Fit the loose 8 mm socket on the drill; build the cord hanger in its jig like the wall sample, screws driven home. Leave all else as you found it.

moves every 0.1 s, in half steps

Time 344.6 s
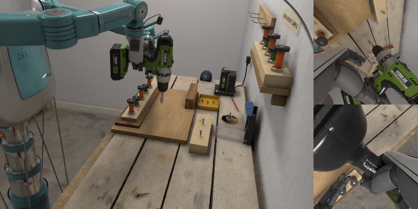C527 R486587504506568573489573433000t521557610i521545588m505537579e434542436 L496582515500474404500404526096t515512623i521394624m504394625e429565601

B517437495
B516440495
B515443496
B514447496
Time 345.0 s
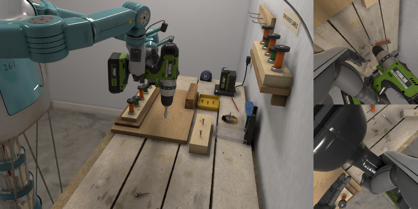C527 R489587474508568573488573433000t521557610i521545588m505537579e436542407 L499582485498474404501404526096t515512623i521394624m504394625e434565572

B513453496
B512458497
R499492502 B510463498
B508469498
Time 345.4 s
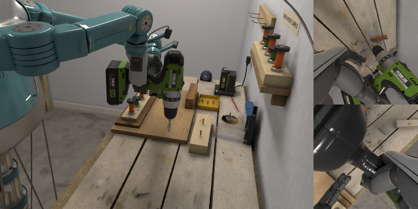C527 R491587453508568573488573433000t521557610i521545588m505537579e438542387 L501582464497474404501404526096t515512623i521394624m504394625e437565552

B507476498
B505482498
B503489499
B501495500
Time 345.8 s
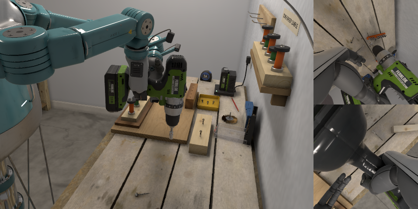C527 R492587444509568573487573433000t521557610i521545588m505537579e438542378 L502582455497474404501404526096t515512623i521394624m504394625e438565543

hold
hold
hold
hold
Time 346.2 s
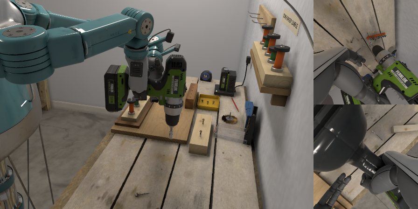C527 R492587445509568573487573433000t521557610i521545588m505537579e438542378 L501582455497474404501404526096t515512623i521394624m504394625e438565543

hold
hold
hold
R486500501495498496500e501498493 L494502501504502495500t500495501i500510501m500505500
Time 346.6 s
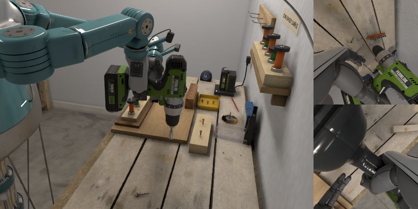C527 R492587444509568573488573433000t521557610i521545588m505537579e438542378 L501582455497474404501403526096t515512623i521394624m504394625e438565543

R473512504e500498482 L491506498506504489500t500490501m500511500
R455526507495496496500e499504470 L484510497510508482500i500508501m500513500
R441534511497494497500e500514472 L480514496516510474500t500494500i500506500m500505500
R433542515497492497500e497530472 L476518498522514464500t500498500i500502500
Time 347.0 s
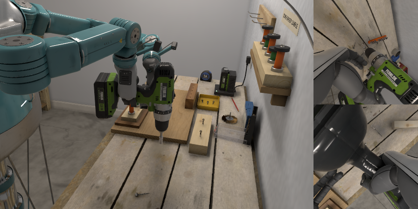C527 R482594447506567574490574433000t521557610i521545588m505537579e438545372 L498586455488484402487402517081t516502624i521406625m504405625e437564543

R436546515497492497500e496530476 L476520498526516456500t500485501i500511501m500504500
R444552511497492497500e495530481 L476522501529518449500t500497500i500501500m500503500
R455560507497490497500e496530489 L477522502533518441500t500488500i500507500m500504500
R471566504497490497500e495534496 L482516500534520437500t500505499i500496499m499500500
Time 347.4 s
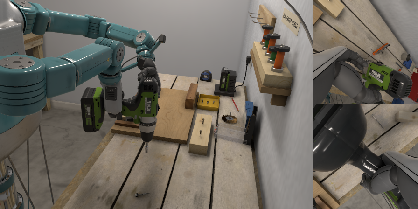C527 R471608450501566575494575434000t521557610i521545588m505537579e437553368 L493591455474513404451413501067t516492625i521412625m504409625e435561546

R486568501495492496500e495532503 L484510500533520434500i500497500m500499500
R496554499495496496500e495524503 L490500500533518431500m500499500
R498534499495496496500e496514505 L494494498533516431500t500503500
R498512499e499504504 L497484495533512431500
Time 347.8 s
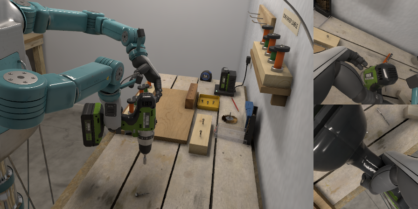C527 R470620450499566575497575434000t521557610i521545588m505537579e436560368 L492593455478548415416447492076t515499624i521408625m504408625e433556550

Re502494504 L499478492533510431500
Re502492501 L501480483531508435500
Re502490501 L503488474527506442500
Re502490501 L505508460520504457500
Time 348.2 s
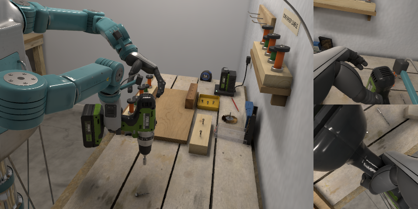C527 R470620450499566575497575434000t521557610i521545588m505537579e436561369 L493591451500570428401491490076t515499624i521408625m504408625e434556549

Re503488503 L507526451513502472500
Re501490498 L504536454504500485500
Re501490498 L502532466
Re502492501 L501524477
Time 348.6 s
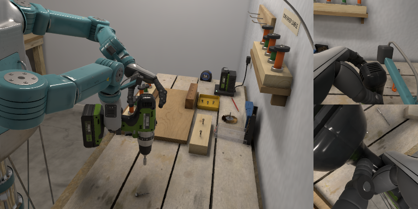C527 R470620450499566575497575434000t521557610i521545588m505537579e436561369 L494597443506572431400500491076t515499624i521408625m504408625e439562542

Re501492498 L500514484
Re501492498 L498508493
Re501490498
Re501490498
Re501490498
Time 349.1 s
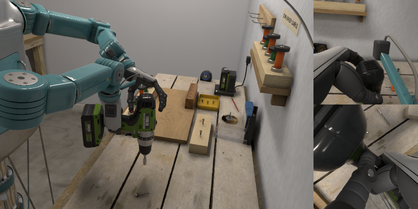C527 R470620450499566575497575434000t521557610i521545588m505537579e436561369 L494599441506572430400500491076t515499624i521408625m504408625e440564541

Re501490498 L500498500
Re501490498
Re502490501
Re502490501
R500490497e502492501
Re502492501
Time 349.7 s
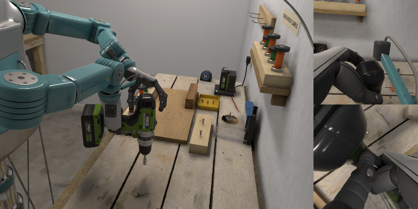C527 R470620450499566575497575434000t521557610i521545588m505537579e436561369 L494599441506572430400500491076t515499624i521408625m504408625e440564541

Re502492501
Re502492501
Re502492501
Re503488503
Re503488503
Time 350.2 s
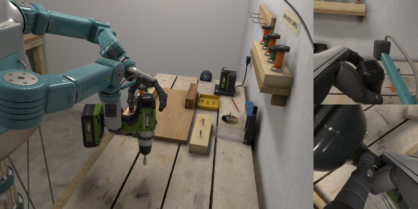C527 R470620450499566575497575434000t521557610i521545588m505537579e436561369 L494599441506572430400500491076t515499624i521408625m504408625e440564541

Re502492501 Lt500494500i500504500m500505500
Re502492501
Re502492501 Lt500494500i500504500m500505500
Re502492501 Lt500495500i500505500m500505500
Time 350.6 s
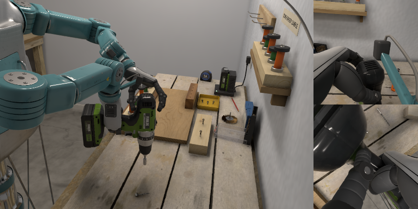C527 R470620450499566575497575434000t521557610i521545588m505537579e436561369 L494599441506572430400500491065t516493624i521412625m504413625e440564541

Re502492501 Lt500495500m500505500
Re502492501 Lt500495500i500505500m500505500
Re503488503 Lt500495500i500505500m500505500
Re503488503 Lt499500500i500505500m500505500
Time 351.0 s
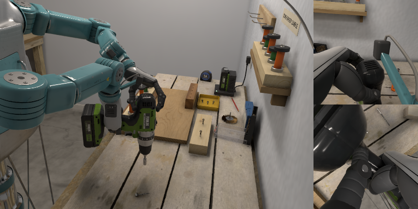C527 R471620450499566575497575434000t521557610i521545588m505537579e436561369 L494599441506572430400500491056t515490624i521418626m504418625e440564541

Re502492501 Li500500499m499500500
Re502492501 Lt501477497i500513498m500507498
Re502492501 Lt504454487i499527494m500514496
Re502492501 Lt506441475i499537489m501520494
Re502492501 Lt506443476i499537489
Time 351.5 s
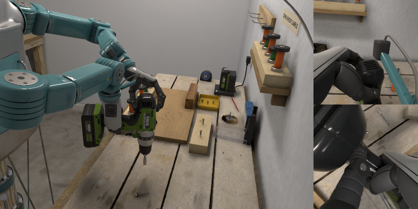C527 R471620450499566575497575434000t521557610i521545588m505537579e436561369 L494599441506572430400500491052t515487624i521420625m504419625e440564541

R498492499e502490501 Lt507442474i499540487m501523493
Re502492501
Re502492501 Lt507443474m501523494
Re501490498
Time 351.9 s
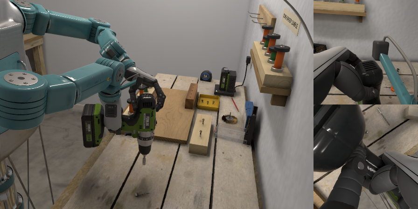C527 R470620450498566575497575434000t521557610i521545588m505537579e436561369 L494599441506572430400500491052t513487624i515420624m503420625e440563541

Re503488497
Re501490498
Re501490498
Re501490498 L499500502
Re501490498
Re501490498
Re501490498
Re501490498
Re501490498
Re501492498
Rt509515490i500498505m500499509e501492498
Rt511482506i500507511m500506515e501492498
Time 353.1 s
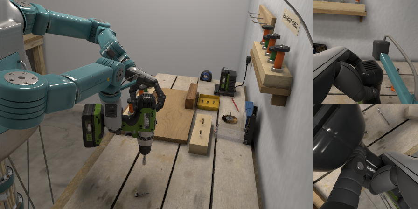C527 R470620450497566575497575434000t522557611i521545589m505537580e436561369 L494599441506572430400500491052t514486624i516420624m503420625e440563541

Rt515462506i500515514m500511518e501490498
Rt515449508i500517513m500514518e501490498
R499504502500502500500t508454505i500520510m499517516e502492501
R497506500t496469503i500522508m500520514
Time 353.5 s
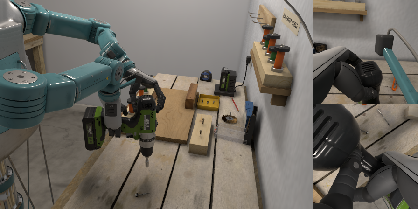C527 R471619450499566575498575434026t538516620i521562605m505550603e436560368 L494600442506572431400500491052t510486624i516420625m503419625e440564541

R497502497499500502500t490481501i501524506m500523512
R497500497t490491500i502525502m500524509
Rt491492501i503526499m500526506
Rt493495501i503526496m500528503 L497488503502500504500t519442475m500524493
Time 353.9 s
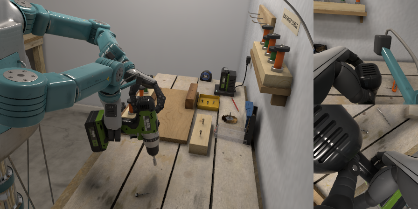C527 R471619450499565576497576435086t528490622i523597613m505583619e436559368 L495600441508571430400502491051t501487623i517422625m504419625e439565541

Rt494495500i502526492m500528499 Lt522442475i503537488
Rt496497499i501518494m500529495
Rt497497499i500511497m500525494 L497490500t524441474
Rt498498500i500507500m500518496
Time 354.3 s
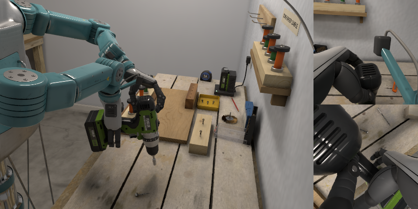C527 R471619450499566575497575434096t522484621i525624606m505619616e436559369 L495600441508572431400503491052t503487623i516422625m502419625e439565541

Ri500506500m500513497
Rt499500500i501507499m500510498 Lt522441473m501523493
R497500500i501508497m500510497
Ri501508496m500509497
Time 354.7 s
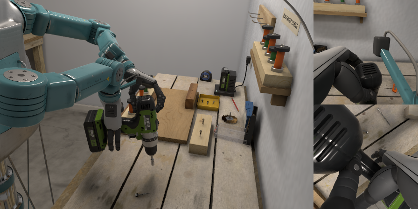C527 R471620450499566575497575434096t520483621i526633605m505635613e436560369 L495600441509572431400503491052t506488624i515422625m501420625e440565541

Ri501508494m500509496
Ri501507494m500508496 Lt520440472m502521494
R498500499m500508495
Rm500508494
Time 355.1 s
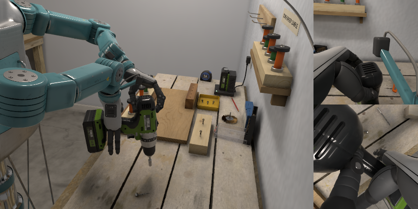C527 R471620450499566575497575434096t520483621i527643598m505647607e436560369 L495600441509572431400503491052t510488624i515421625m501420625e440565541

R498496493m500506495
R500488484
R501476470
R503466453
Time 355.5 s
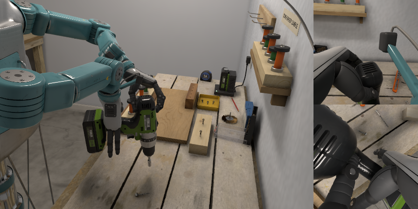C527 R471617447499566575497575434096t520484621i527643597m505653602e436558365 L495600441509572431400503491052t511488624i515421625m501420625e440565541

R504456439
R506450433
R509446432503498503500
R511446434507496504500
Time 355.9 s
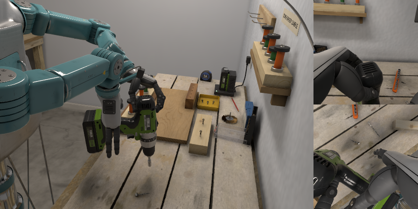C527 R472607433498565576497576435096t520484621i527643597m505653602e434554353 L495600441509572431400503491052t511488624i515421625m501420625e440565541

R511446434512496505500 L499492504
R509446432513496506500e477478440 L499494507502498510500
R504450429513496506500 L498496512505494512500
R501460423512496505500 L499498514509492515500
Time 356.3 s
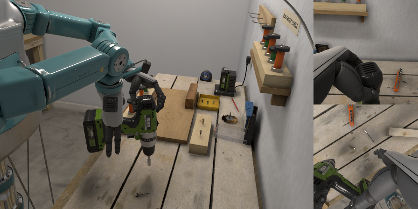C527 R474596419494558581495581442096t520484621i527643597m505653602e430550341 L495600442509573433401501489052t511488624i515421625m501420625e440564541

R494472420512496505500 L499500520513492516500
R486484416513496506500 L500500526516490518500
R482492415513496506500 L500504531518486522500
R480494414513496506500 L502506535521484525500
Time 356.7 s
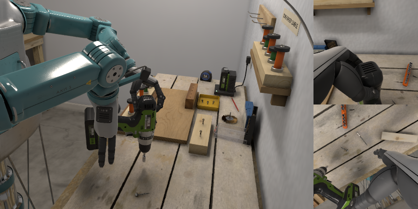C527 R473592404491551586494586449096t520484621i527643597m505653602e421551328 L495602447507580440402496482052t513488624i515421625m501421625e441562540

R481494417512496505500 L505512532524484525500
R481496422512496505500 L509522523527486524500t507441474m504521494
R484496435509498505500 L512530502528488523500
R488498451507498504500 L513534472530494520500
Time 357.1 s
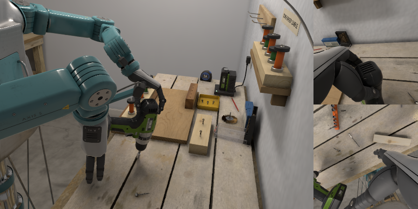C527 R468590386487542590492590457096t520484621i527643597m505653602e412553319 L497609452502591458406487468052t512488624i515421625m503420625e446560533

R493498471 L514538452533498517500
L513544446534498518500
L513552446534498518500
L511558449534498518500
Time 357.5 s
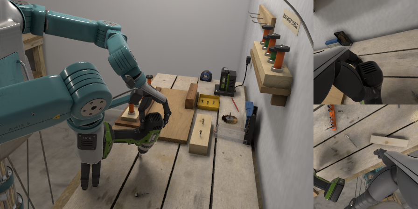C527 R467590382486540590492591458096t520484621i527643597m505653602e411553317 L501616440496598480407489465052t514488624i516421625m504421625e456561511

L507562454531498515500
R499498502 L508554452518498510500e504512407
L507556457509496508500
L506560461503496505500
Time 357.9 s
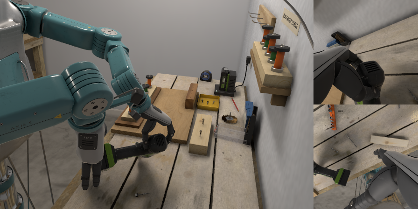C527 R468590382486540590492591458096t520484621i527643597m505653602e411553317 L503628430493600497408493461052t515488624i516421625m504421625e457564490

L504564467500496503500
L504566473499494502500
L503568477499494502500
L502568481497494500500
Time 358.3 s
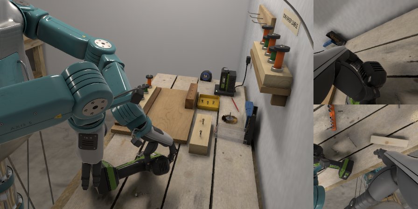C527 R468590382486540590492590458096t520484621i527643597m505653602e411553317 L505639423496600500408496460052t515488624i516421625m504421624e453571476

L499564486497496500500t505441473i504538487m501520495
L498558490498496499500
L497550495500496497500
L497542497501498496500
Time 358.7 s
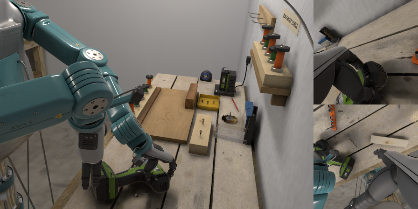C527 R468590382486540590492590458096t520484621i527643597m505653602e411553317 L506651419497600499409497458052t511487624i514421625m503419625e447577467

L500530497502498494500t508442475i506540487m501523494
L498522499
L499514502
L497508503
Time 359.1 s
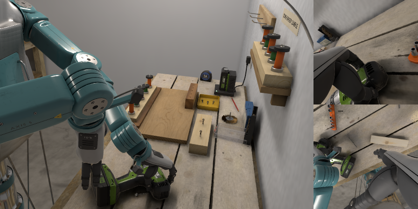C527 R468590382486540590492590458096t520484621i527643597m505653602e411553317 L506656418498600500410498457052t512487624i515420625m503419625e443579461

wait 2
Lt503468493i503521496m501512498
Lt501500500i500501500m500501500
Lt500501500i499499500m500499500
L497504503500502497500t500501500i499498500m500499500
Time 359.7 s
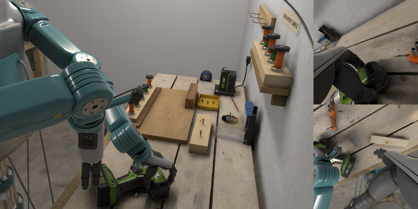C527 R468590382486540590492590458096t520484621i527643597m505653602e411553317 L506656418499600500410499457056t512489624i516419625m503418625e443579461

Lt500501500i499498500m500499500
Lt500502500i499498500m500498500
Lt501507499i501492500m500493500
Lt502510500i502487500m501488500
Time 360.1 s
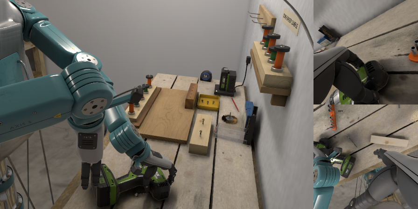C527 R467590382486540590492590458096t520484621i527643597m505653602e411553317 L506657418500600500409500458063t512492624i515415625m503414625e444579463

Lt502511500i504485500m501486500
Lt502506500i504491500m501492500
Li503498500m500498500
Lt501500500i502503500m500503500
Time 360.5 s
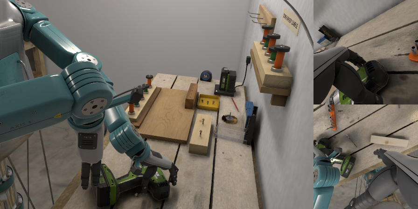C527 R467590382486540590492590458096t520484621i527643597m505653602e411553317 L506657419500600500409500458084t515502624i520403626m504403625e444579463

Li501504500m500504500
Li501503500
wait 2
L500496500
L500488500
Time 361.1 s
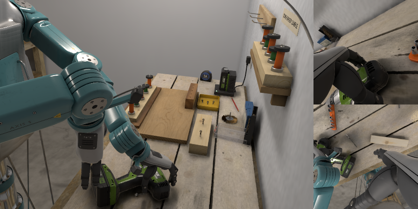C527 R467590382486540590492590458096t520484621i527643597m505653602e411553317 L506656419500600500410500457081t515501624i521406626m504406625e444579463

L500474500
L498462499
L496450502
L490436502
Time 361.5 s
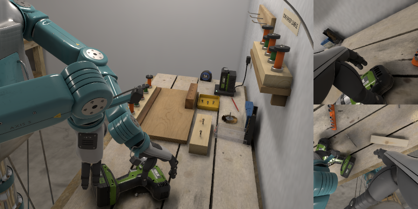C527 R467590382486540590492591458096t520484621i527643597m505653602e411553317 L505648419500600500409500458081t515501624i521406626m504406625e448576468

L482430503
L472430506
L466440506
L468452505
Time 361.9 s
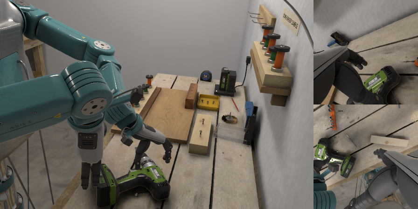C527 R467590382486540590492591458096t520484621i527643597m505653602e411553317 L500634420500600500409500458081t515501624i521406626m504406625e453571477

L473466504
L482476503
L490486502
hold
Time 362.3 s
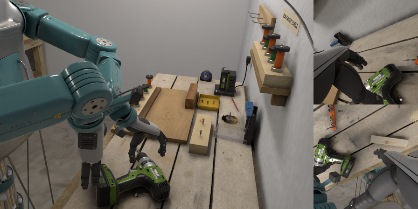C527 R467590382486540590492590458096t520484621i527643597m505653602e411553317 L496629420500600500409500458081t515501624i521406626m504406625e454570480

L498500499
hold
hold
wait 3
L503502500
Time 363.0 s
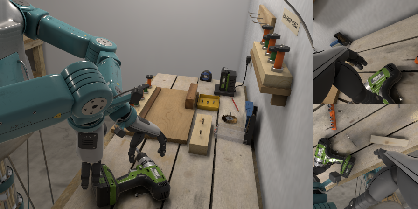C527 R467590382486540590492590458096t520484621i527643597m505653602e411553317 L496629420500600500409500457081t515501624i521406626m504406625e454570480

hold
L500500500
hold
hold
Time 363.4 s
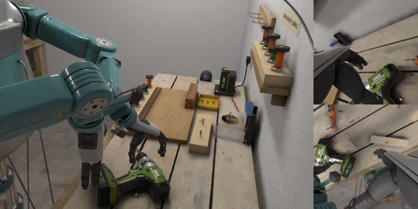C527 R467590382486540590492590458096t520484621i527643597m505653602e411553317 L496629420500600500409500458081t515501624i521406626m504406625e454570480

hold
hold
hold
hold
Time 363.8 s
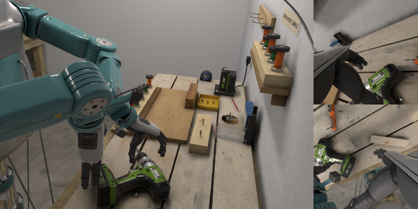C527 R467590382486540590492590458096t520484621i527643597m505653602e411553317 L496629420500600500409500458081t515501624i521406626m504406625e454570480

done
